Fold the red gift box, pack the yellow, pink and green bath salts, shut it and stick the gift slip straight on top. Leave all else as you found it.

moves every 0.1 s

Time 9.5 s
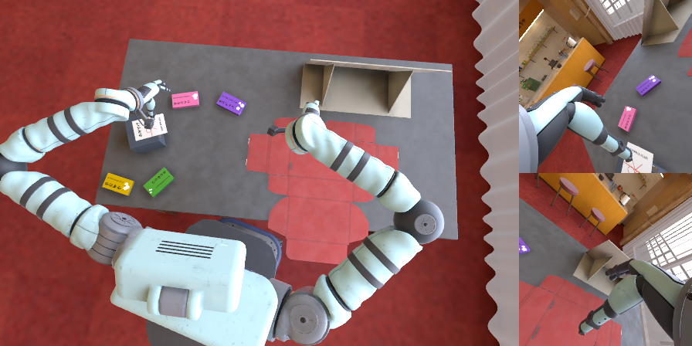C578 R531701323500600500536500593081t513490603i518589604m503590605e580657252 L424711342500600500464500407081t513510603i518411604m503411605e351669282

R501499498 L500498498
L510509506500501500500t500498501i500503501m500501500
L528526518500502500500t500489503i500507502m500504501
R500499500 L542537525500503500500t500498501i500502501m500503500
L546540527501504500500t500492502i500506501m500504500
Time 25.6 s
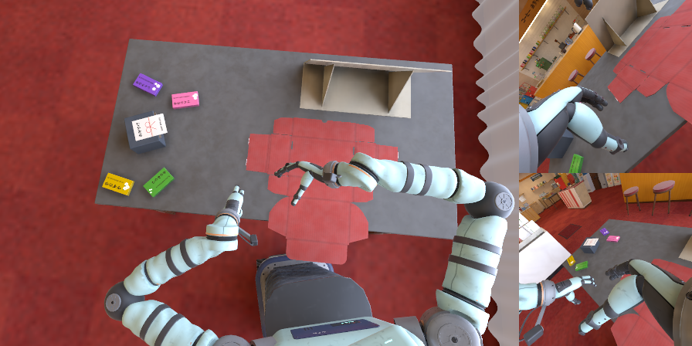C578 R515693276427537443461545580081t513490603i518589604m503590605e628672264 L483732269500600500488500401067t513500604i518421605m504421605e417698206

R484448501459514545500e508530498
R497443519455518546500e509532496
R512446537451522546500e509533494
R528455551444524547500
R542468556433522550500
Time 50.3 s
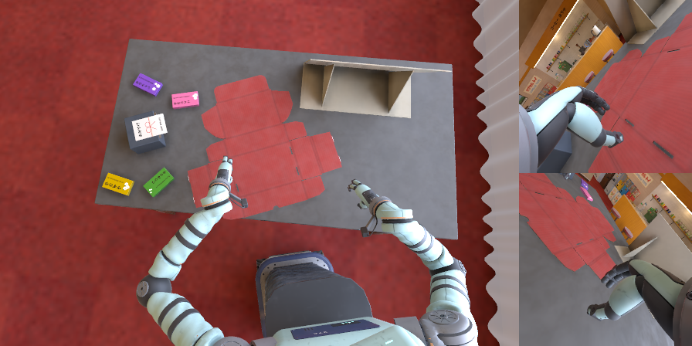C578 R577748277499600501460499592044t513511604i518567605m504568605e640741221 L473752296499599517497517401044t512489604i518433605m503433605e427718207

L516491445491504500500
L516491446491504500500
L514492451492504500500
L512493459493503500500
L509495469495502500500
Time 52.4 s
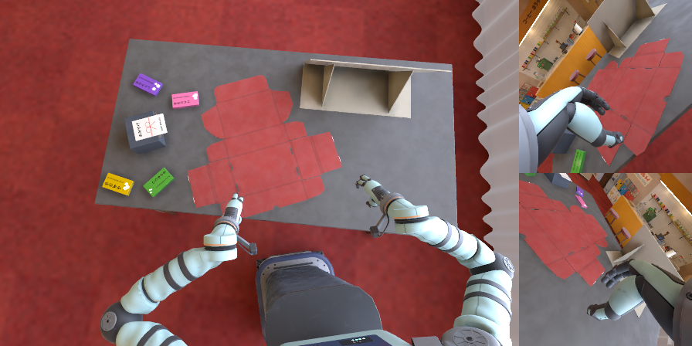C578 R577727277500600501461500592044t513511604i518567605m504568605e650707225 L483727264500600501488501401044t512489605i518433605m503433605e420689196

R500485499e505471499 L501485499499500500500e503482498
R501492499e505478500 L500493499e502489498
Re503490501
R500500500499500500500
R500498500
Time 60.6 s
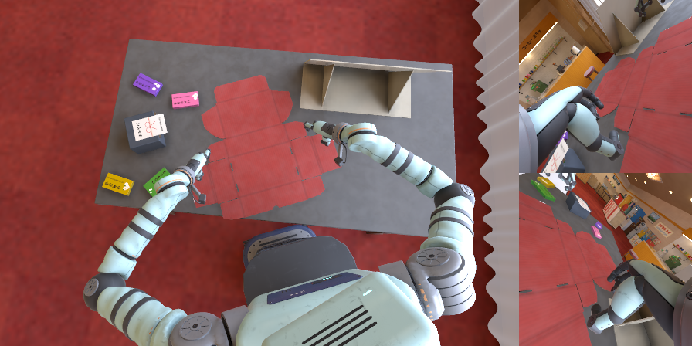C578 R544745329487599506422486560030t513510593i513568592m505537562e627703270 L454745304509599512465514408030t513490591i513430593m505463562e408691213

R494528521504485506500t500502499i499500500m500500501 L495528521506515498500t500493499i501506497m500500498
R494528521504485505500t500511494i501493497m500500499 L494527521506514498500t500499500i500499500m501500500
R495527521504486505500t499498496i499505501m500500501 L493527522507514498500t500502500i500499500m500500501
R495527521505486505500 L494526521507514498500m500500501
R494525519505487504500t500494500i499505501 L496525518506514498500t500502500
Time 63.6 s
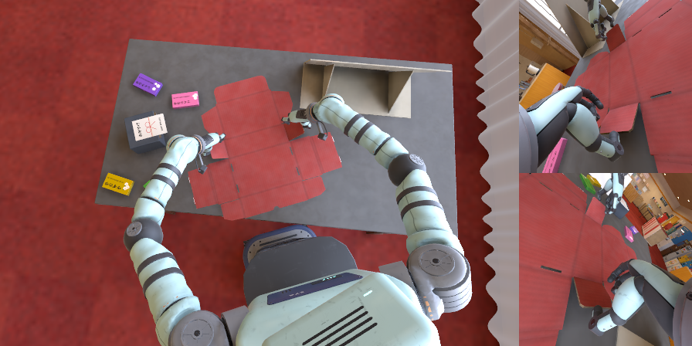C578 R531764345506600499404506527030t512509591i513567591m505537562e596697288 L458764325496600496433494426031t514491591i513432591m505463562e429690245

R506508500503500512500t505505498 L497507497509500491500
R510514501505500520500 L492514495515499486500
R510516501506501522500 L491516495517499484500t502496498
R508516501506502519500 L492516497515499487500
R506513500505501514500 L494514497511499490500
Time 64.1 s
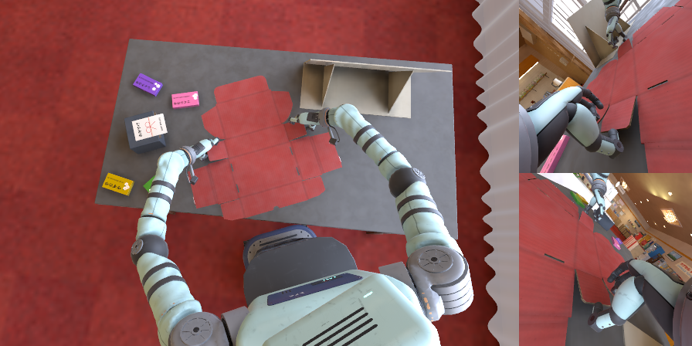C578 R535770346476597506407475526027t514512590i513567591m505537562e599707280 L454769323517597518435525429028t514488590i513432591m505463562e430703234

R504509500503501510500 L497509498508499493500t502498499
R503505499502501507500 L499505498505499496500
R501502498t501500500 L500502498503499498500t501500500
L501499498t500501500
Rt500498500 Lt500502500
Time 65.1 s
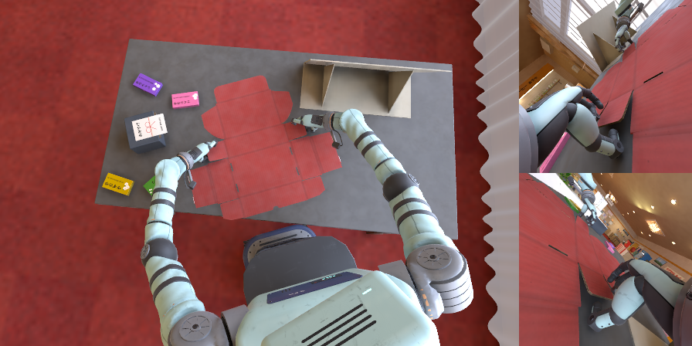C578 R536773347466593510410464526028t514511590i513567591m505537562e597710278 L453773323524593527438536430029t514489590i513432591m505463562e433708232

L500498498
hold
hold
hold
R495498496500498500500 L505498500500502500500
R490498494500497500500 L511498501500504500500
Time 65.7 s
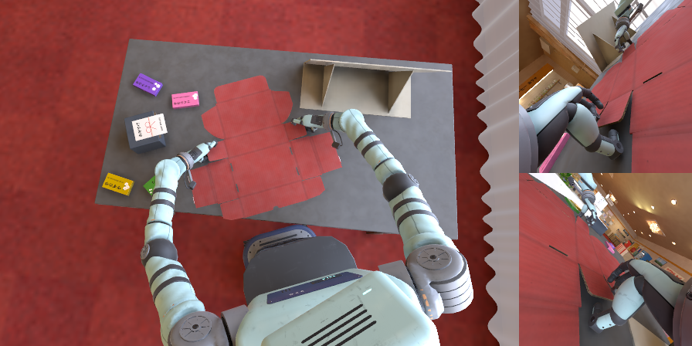C578 R535773346466593509410464525028t513511590i513567591m505537562e596710278 L453773323524593526437536431029t514489590i513432591m505463562e434708233

R490496495500497499500 L512496501500504501500
R492494496500497498500 L509494501499503502500
R495493497499498497500 L506492501498502502500
R496490497499500497500 L505490501497501502500
R493484497 L508485501498500502500
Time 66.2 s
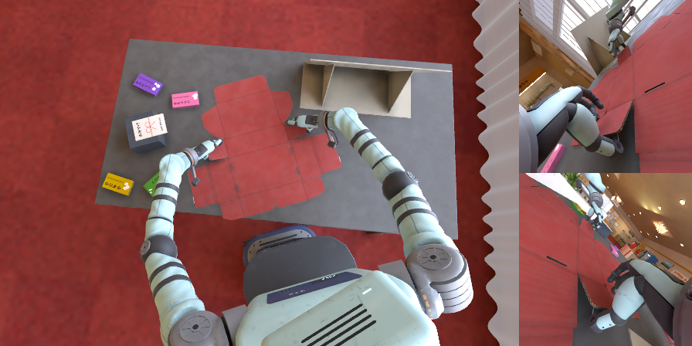C578 R531770345469595507408468522028t513511590i513567591m505537562e597709279 L458770324523595522433532433029t513489590i513432591m505463562e433706235

R490480496500500499500 L512479502
R486479494 L516478502
R482481493 L519481503t499500500
R477485493e496495506 L523486505e500492509
R474490492e492495506 L525490507
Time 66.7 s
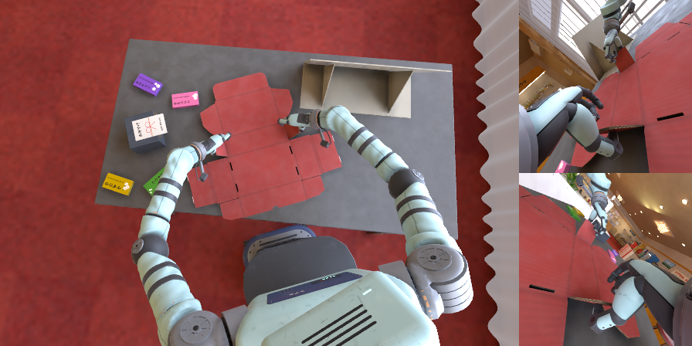C578 R522761342470595507407469522029t513511590i513567591m505537562e599707280 L467761327522595522432531433029t513489591i513432591m505463562e429702236

R474495493500503500500 L526494507500498500500
R475500493500505501500 L526499507500495500500
R477506493500506501500 L523507506500494499500
R481512494500507500500t502501500 L519512505500493499500t502499499
R488516497500506500500 L513516502500493500500t502499500
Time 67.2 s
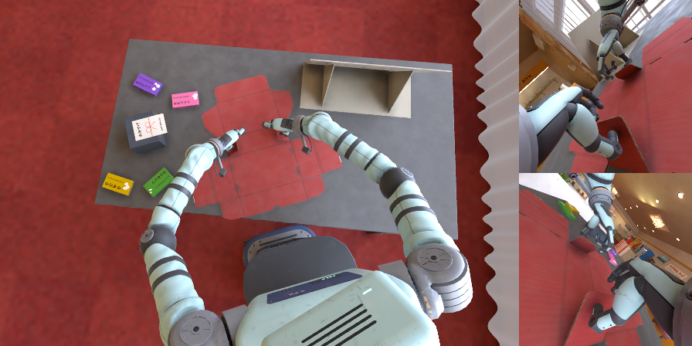C578 R509764339471595509410469530029t512511590i513567591m505537562e593708280 L479764331520595523439531427029t512489590i513432591m505463562e435702240

R493518498500506500500 L507517501501494501500
R495517498501507500500 L505517501501494500500
R497514499501506500500 L504514501500494500500
R498507499 L502508500500496500500
R500502499500501500500
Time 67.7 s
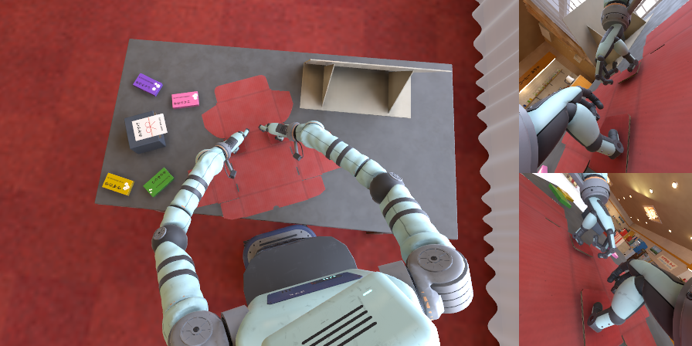C578 R507771339472595512413469539028t513512591i513567591m505537562e588711278 L482771332518595525446531421028t513488590i513432591m505463562e441705241

Lt500501500
R501498500t500499500 L499497500
R507481501500499500500 L494480498500501500500
R515462502500497500500 L486462494500503500500e464473499
R525458500501493500500t500499500 L478458487500507500500
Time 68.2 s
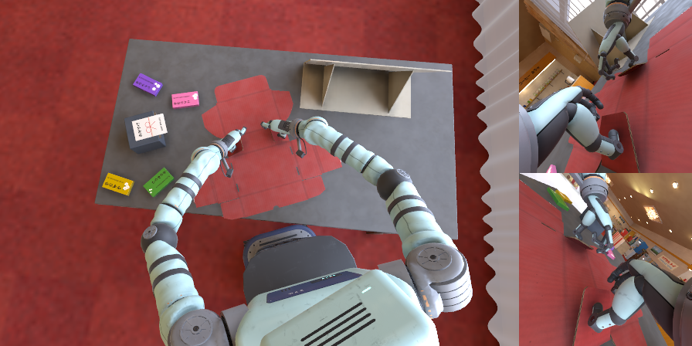C578 R510764340472595512412470537028t513511590i513567591m505537562e594708280 L479764332518595525445531422029t514489591i513432591m505463562e432699241

R532466496501489501500 L474464480500511500500
R535480485500489501500 L478479469500511500500
R535494473499490500500 L484494458500510499500
R534506462499491500500 L490505450500509499500
R533513455499492500500 L494512445500508500500
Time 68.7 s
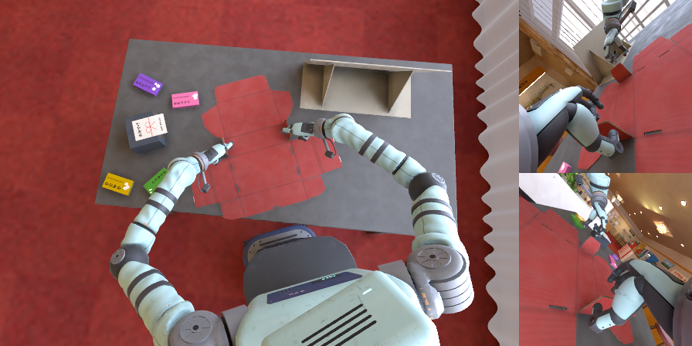C578 R528757330470595507407469521029t513511591i513567591m505537562e615706275 L468757313522595522432531433029t514489591i513432591m505463562e418697226

R533515453500492500500 L496514442500508500500e484505460
R533515453500492501500 L496515442500508500500
R532515453499493501500 L496515443500508500500
R531516455499493500500 L496515446499508499500
R526515463499494500500 L497514455499506499500
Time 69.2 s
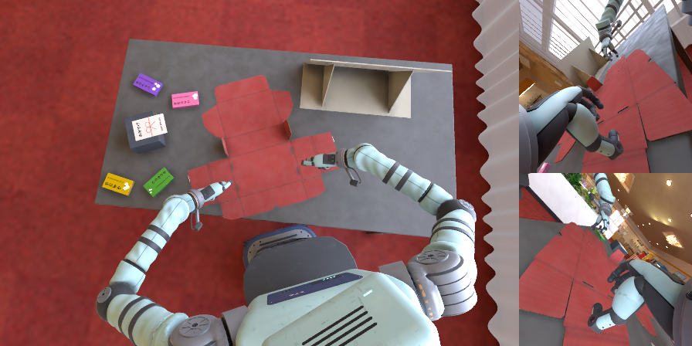C578 R546765305469595503405469509029t513511591i513567591m505537562e632708257 L466765283525595519423531444029t514489591i513432591m505463562e411700203

R519514472500495500500 L499513466500504500500
R510512483500497500500 L500512479500503500500
R504511491499498500500 L501511491
R501510496 L501510497
R499509498 L502509499
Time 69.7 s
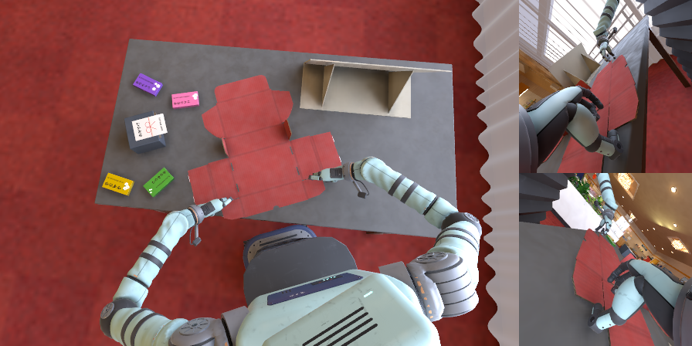C578 R551773296469595501405469504029t513511591i513567591m505537562e634711251 L467772273526595517421531447029t514489591i513432591m505463562e413704195

R496505498 L504505500
R495501497 L506501500
R493501497 L507500502
R493500498t501500500 L507499502
R495494499 L506494502e496495505
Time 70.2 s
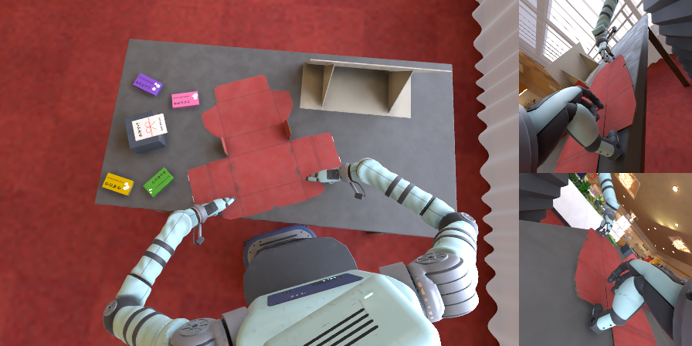C578 R549774295470595501405470504029t512510591i513567591m505537562e633711251 L469773273525595517421531447030t513490591i513432591m505463562e414705196

R495488499500500499500 L505488501499500501500e492489508
R494485498500500493500 L506484501495501506500e486477520
R492485497499500487500t501503499e503480527 L509485501492501511500t501497499e485468534
R490486496499500483500t502504499e497482530 L511486502491500514500t501496499
R488486496499500482500e490490527 L512486503490499515500
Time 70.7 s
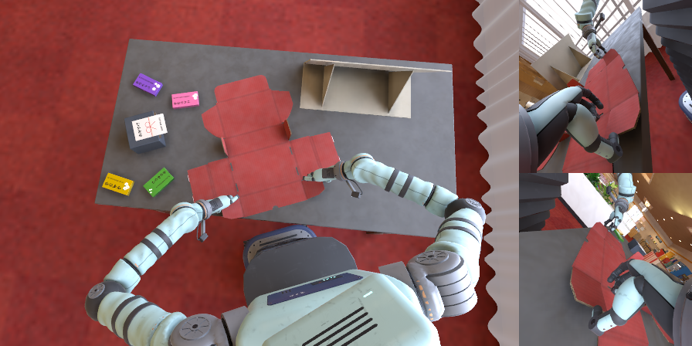C578 R547768295488599500401488503031t511509591i513567591m505537562e634704261 L471767274510599507417512446032t512492591i513432591m505463562e408692209

R487488497499501483500t503505498 L513488504490499514500t502495498
R488491497499501486500 L511491503492499511500
R496498498500501499500t503505498 L504498500500499501500t502495498
R505507500500500513500 L495506497507500489500
R510512500500500521500 L491512495510501482500
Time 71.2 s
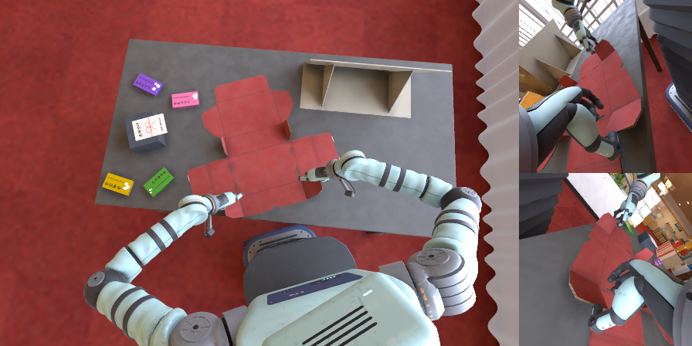C578 R546765295498600499400498503029t513511591i513567591m505537562e632702265 L472765274502600501416502445029t512489590i513432591m505463562e408690213

R511514501501501523500 L490514496512500481500t502496499e501514471
R509514502502501519500 L491514498511498485500e510530463
R507512501502501514500t502503499 L493512498509498488500e515533465
R505509500501501510500 L495509498507499491500
R504505500501501507500 L497505498505499494500
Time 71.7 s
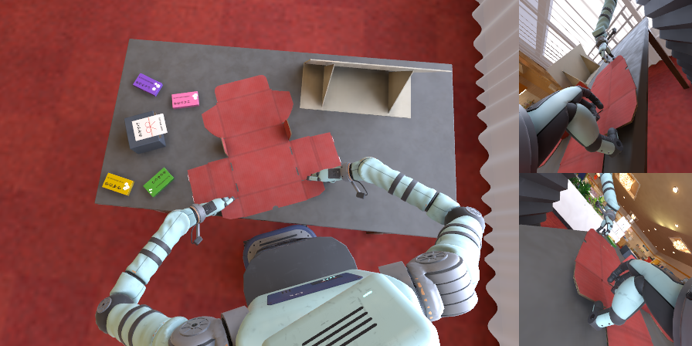C578 R550772296468595501405468503026t514514590i513567591m505537562e635708253 L468772273527595517421532448026t514486590i513432591m505463562e412702197

R502502500500501504500 L498502499t501500500
R501500500500501502500t499498500 Lt500501500
Rt499497501 L500499499t499503501
Rt498497501
hold
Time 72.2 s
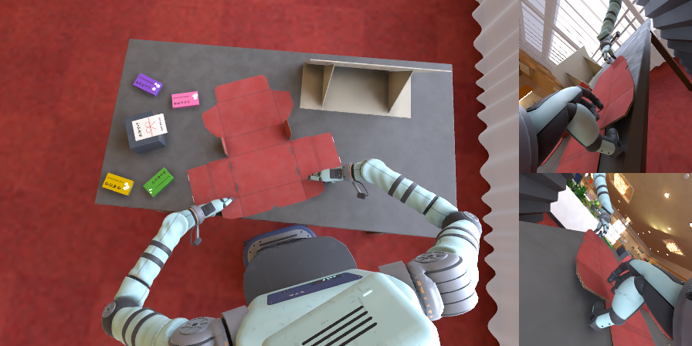C578 R550773296464593501407464504028t513512590i513567591m505537562e635710251 L467773273529594520422535448028t514488590i513432591m505463562e413704195

hold
R500499499
hold
R499499500 L500499500
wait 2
R500499499
hold
L501499500
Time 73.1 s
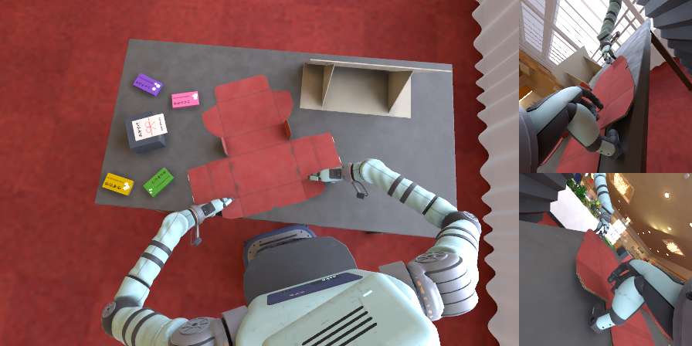C578 R550773296464593501407464504028t513511590i513567591m505537562e634710251 L467773273529594520422535448029t513489591i513432591m505463562e413704195

R496499498 L505499501
R490498497 L510498503
R489497498500500499500 L510496503
R491495498500500498500 L509495502499500501500
R494493497500500497500 L507493502498500503500
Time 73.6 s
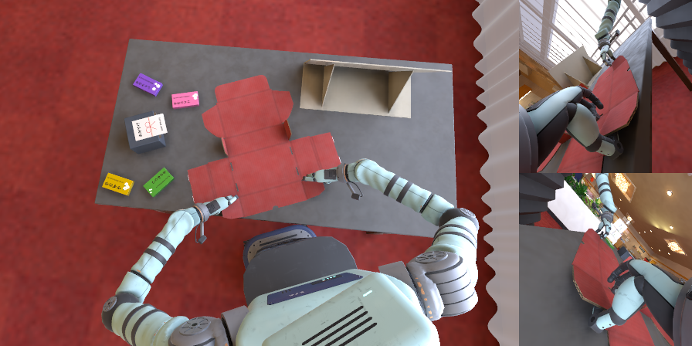C578 R545772295466594501406466504028t513511591i513567591m505537562e633710253 L472772275528594519422534448029t513489591i513432591m505463562e413704198

R496491498500500496500 L505491501498500503500
R493486498 L507486501499500502500
R489480496 L511480502
R486479495 L515479503e492483518
R482481494 L519481504e495484522
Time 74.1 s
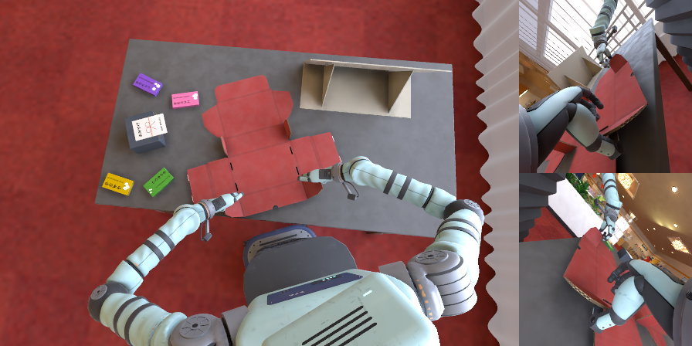C578 R539764294469595501405469504029t513511591i513567591m505537562e634706259 L477763276525595517421531447029t513489591i513432591m505463562e409696206

R478485493t501500500 L522485505t499500500e499488524
R475489492 L525489506e504496522
R474495493500505500500 L527495507499496500500
R474500494500510500500 L527500508500491500500
R476506494500512501500 L523506507501488500500
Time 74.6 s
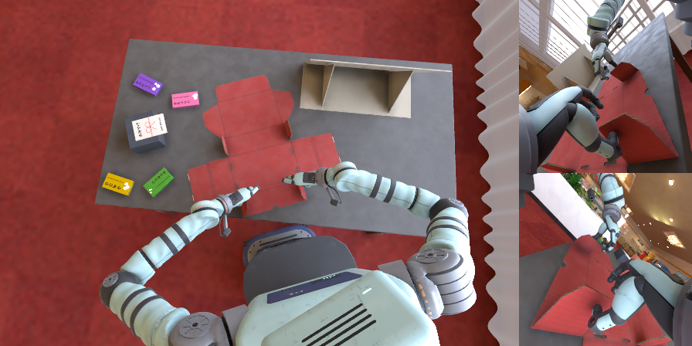C578 R526761291470595504406469513030t513510591i513567591m505537562e628711260 L491761281524595519425531441030t512490591i513432591m505463562e413700212

R481512496500513501500t501502499 L517512506500486500500
R488516498500513500500 L511516505500486500500t502499499
R493518500501513500500 L506519504500486500500
R496518501501513500500 L503519503500487500500
R497517501500513499500 L502517502501487501500
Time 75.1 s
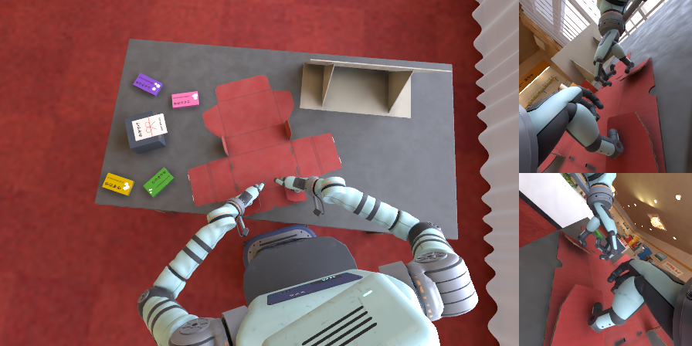C578 R520770291471595511412469535028t514512590i513567591m505537562e617724245 L496770284519595524442531424028t514488590i513432591m505463562e429719200

R499510500500508499500 L501510500501491501500
R500503499 L500503499
Rt500499500 Lt500501500
R501500500 L499499500
R507483501500499501500 L493483498500501500500
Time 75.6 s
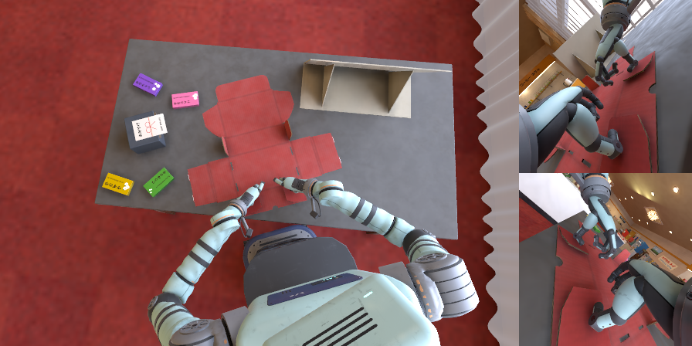C578 R520771291472595512413470539027t513512590i513567591m505537562e614726240 L495770284517595525446531422028t513488590i513432591m505463562e435723196

R515464503500497501500t500498500 L485464495500503500500t500502500
R524460505500493500500 L476460492500507500500
R532467509500490500500 L468467491500511500500t500501500
R536481517500488500500 L461482496499513499500
R538495525500488500500e531454537 L457496503499512499500
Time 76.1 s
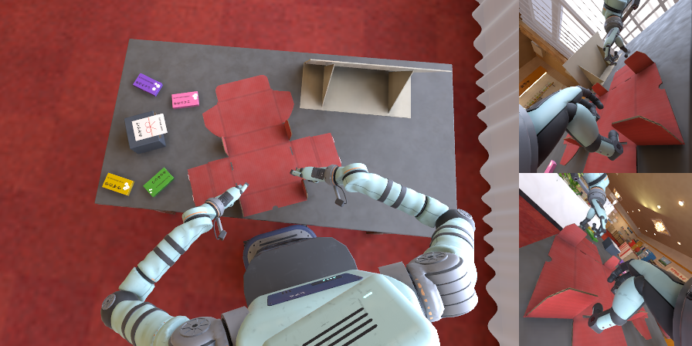C578 R536756297471595508408470525029t513511590i513567591m505537562e632712253 L479756281522595522433531432029t513489591i513432591m505463562e413703200

R532503527500491500500 L459503508500508500500e470440533
R524506523500495500500 L465506509500504501500e486466519
R520507518500496500500 L471507507500503501500
R518506516500496500500 L475506505500504500500
R522509520500495500500 L471508506500506500500
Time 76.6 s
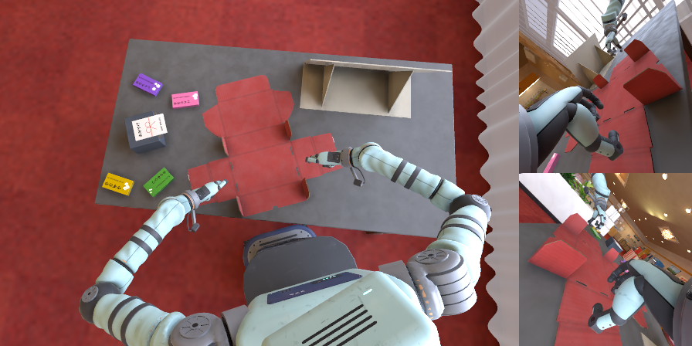C578 R548760309470595505406469515029t513511590i513567591m505537562e636702261 L462760285523595520427530439029t513489591i513432591m505463562e406691206

R530514530500492500500 L459513510500508500500
R534516535500491500500 L453517513500508500500
R531516533500492500500 L456517513500507500500
R525516525500494500500 L466516510500506500500
R516514515501496500500 L479514505500504500500
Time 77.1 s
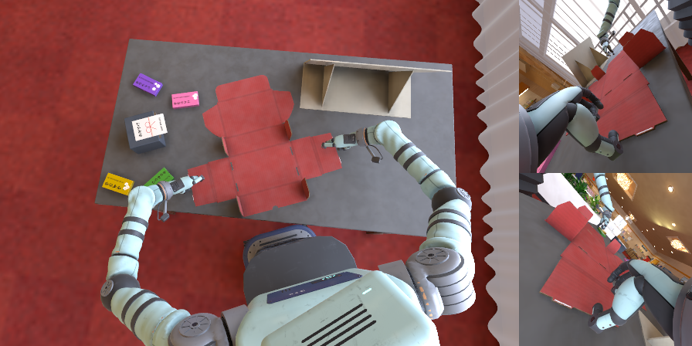C578 R563769326468595500405468502029t513511590i513567591m505537562e627706267 L440769291527595516420532449029t513489591i513432591m505463562e413701210

R508512507 L490512502500502501500
R502511502 L497511500
R498509499500500499500 L502509500
R495504498 L505504501
R494502497 L507502501
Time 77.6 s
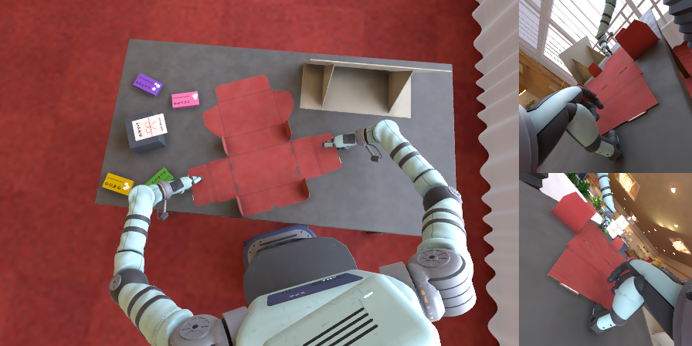C578 R563774326469595500405469500029t512511590i513567591m505537562e622707269 L440773292526595516419531450029t513489590i513432591m505463562e417703214

R493502498t501500500 L508501502
R493499498 L507498501t501500500
R495492498 L505491501e495494499
R495486497500500497500 L505485501498500502500t501499500e490487500
R493483497500500490500 L507484501495500508500
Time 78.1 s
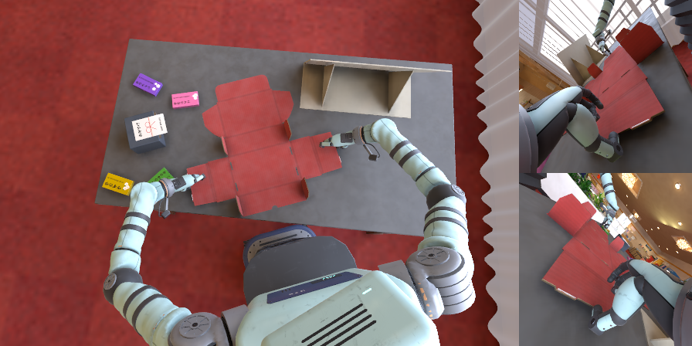C578 R562770326474597500403474500031t512509591i513567591m505537562e624706269 L442770293522597513418526449031t512491591i513432591m505463562e414701213

R492484496500500485500t502503499 L510484501492500513500t501497499
R489485496500501482500 L512484502490500515500
R486486495499501481500t502504499 L514485503490500516500t502496498
R484486495499500480500 L517487504489500518500t502496498
R489492496499500488500e492484518 L512492502t502495498
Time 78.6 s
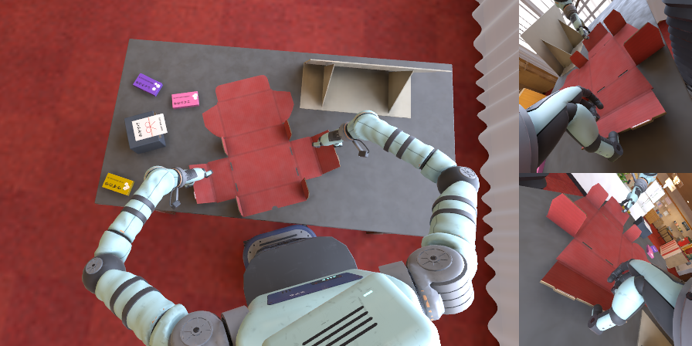C578 R557763325508600500400508500030t513509591i513567591m505537562e626694278 L446763294493600496415491448030t513490591i513432591m505463562e409685223

R501502499499500506500t502504498 L499502498503500494500
R511511500500500520500 L490511495510500483500
R513515501501501524500t501504498 L488516495513499479500
R511516501501501523500 L490516495512499481500
R509515501501501518500t501503499 L492515496510499485500
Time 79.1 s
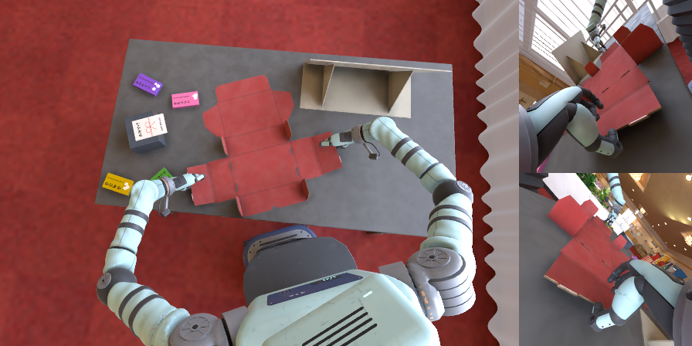C578 R562769326475597500403475500027t514512590i513567591m505537562e627702271 L441769292521597512417524450027t513487590i513432591m505463562e412697214

R507512500500501513500 L494512497507499489500
R505508499500501508500 L497508498505499493500
R503504499501500505500t500499500 L498504498503500496500t500501500e509512499
R502501499t499497501 Lt499503501e507508499
hold
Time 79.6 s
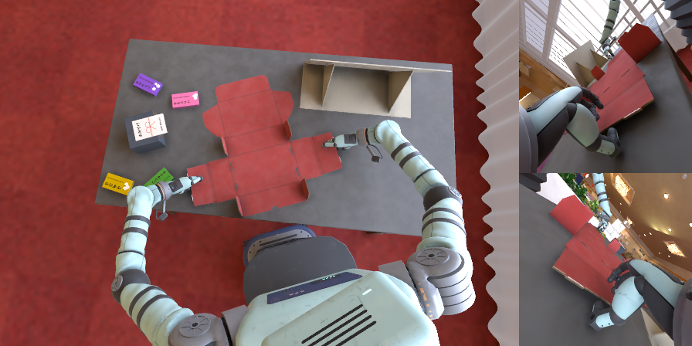C578 R564773327464593500407464500027t514513590i513567591m505537562e623708268 L440773292530593519420536451027t514487590i513432591m505463562e418705213

hold
hold
hold
R497500497 L502500501
R495501494 L505501503
R493499495500501500500 L507499503
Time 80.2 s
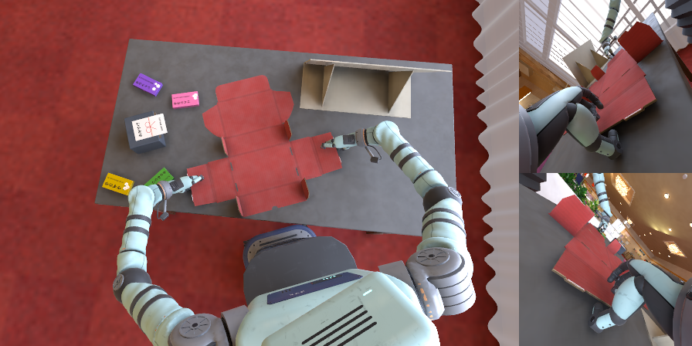C578 R562773326464593500407464500028t513511590i513567591m505537562e623708268 L441773293530593519420536451029t513489590i513432591m505463562e418705214

R492497496 L509497502
R492494497500501499500 L508494502500501501500
R494491498500501498500 L506490501499501502500
R495488498500500497500 L505488500498500503500
R496485498500500497500 L505485500498500502500
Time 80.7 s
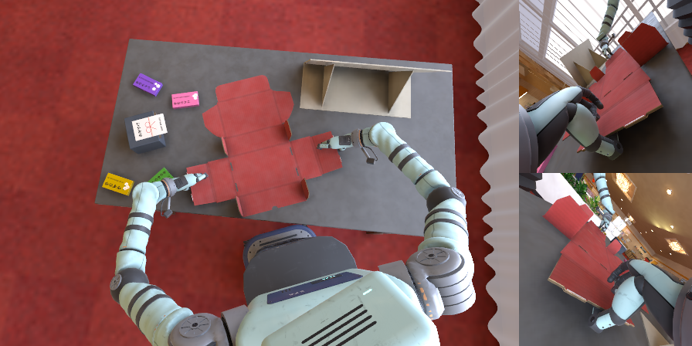C578 R559770324467595501405467502028t513511591i513567591m505537562e625706268 L444770294528595517419532451029t513489591i513432591m505463562e417703213

R492476497500500498500 L508476501499500501500
R488467496 L513467502
R483464495 L518464503
R479466493e506484510 L522466505
R475470492 L526469506
